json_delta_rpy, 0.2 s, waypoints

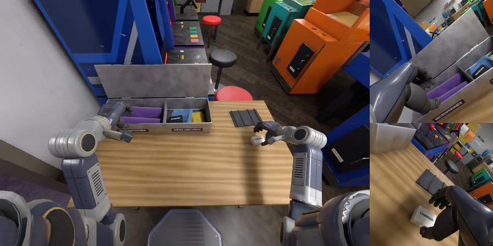R 483 -373 48, 9 2 -100, 98 17 9, 58, tips 15 10 125, 21 83 126, 4 83 126, -13 84 122, -28 86 110. L 458 218 223, 42 -4 -91, -90 8 -42, 32, tips 15 -23 125, 21 -71 125, 4 -70 125, -12 -70 122, -27 -73 109. Base. Head 0 52. Camera 108 -1 644, 61 0 -79, 0 -100 0

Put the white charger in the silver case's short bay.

{"right": {"position": {"x": -0.1, "y": 0.6, "z": -15.0}, "rotation": {"roll": 0.0, "pitch": 0.1, "yaw": -0.5}, "thumb": {"thumb_x": 0.0, "thumb_y": -0.2, "thumb_z": 0.0}, "index": {"index_x": 0.0, "index_y": 0.2, "index_z": 0.0}, "middle": {"middle_x": 0.0, "middle_y": 0.2, "middle_z": 0.0}, "ring": {"ring_x": -0.3, "ring_y": -0.2, "ring_z": 0.0}, "little": {"little_x": 0.1, "little_y": 0.0, "little_z": 0.0}}, "left": {"position": {"x": -0.1, "y": 0.0, "z": 0.1}, "rotation": {"roll": -0.1, "pitch": 0.0, "yaw": 0.0}, "thumb": {"thumb_x": 0.2, "thumb_y": -0.1, "thumb_z": 0.0}, "index": {"index_x": -0.2, "index_y": -0.5, "index_z": 0.0}, "middle": {"middle_x": 0.1, "middle_y": 0.2, "middle_z": -0.3}, "ring": {"ring_x": 0.0, "ring_y": -0.2, "ring_z": 0.0}, "little": {"little_x": 0.1, "little_y": -0.2, "little_z": 0.0}}, "base": {"forward": -0.1, "left": -0.2, "turn_left": 0.0}}
